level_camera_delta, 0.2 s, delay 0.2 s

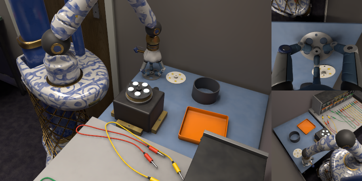R 72 749 1001, 0 100 0, 84 0 54, 33, tips 0 -23 133, 23 13 133, -21 12 133. Base. Camera 1516, -1 65 76, 100 1 0

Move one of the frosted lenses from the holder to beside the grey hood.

R499460500500500500498t500500500i498499500m500500500 B500500500
